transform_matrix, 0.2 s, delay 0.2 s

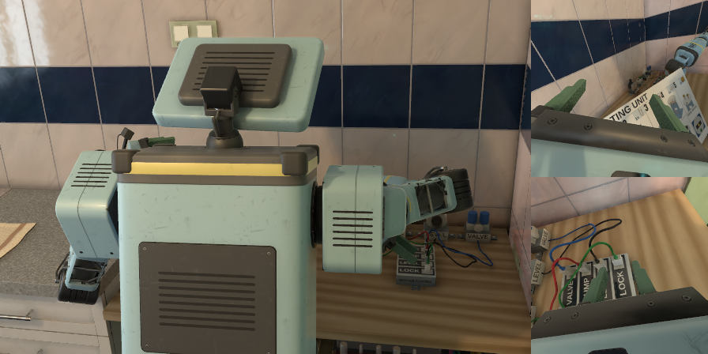R 469 -377 86, -3 -76 -65, -100 4 0, 42. L 506 252 347, 56 -83 -7, -77 -49 -40, 110. Base. Camera -1038 -292 956, 90 18 -39, 17 -98 -6
right matrix: -0.023 -0.999 -0.029 0.469 -0.646 0.037 -0.763 -0.377 0.763 0.001 -0.646 0.086; gripper: 0.042
left matrix: -0.297 -0.775 0.558 0.506 -0.277 -0.489 -0.827 0.252 0.914 -0.400 -0.069 0.347; gripper: 0.110
base: 0.000 0.000 0.000

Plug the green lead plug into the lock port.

right matrix: -0.032 -0.999 -0.028 0.454 -0.801 0.042 -0.598 -0.343 0.598 0.004 -0.801 0.145
left matrix: -0.297 -0.775 0.558 0.506 -0.277 -0.489 -0.827 0.252 0.914 -0.400 -0.070 0.346
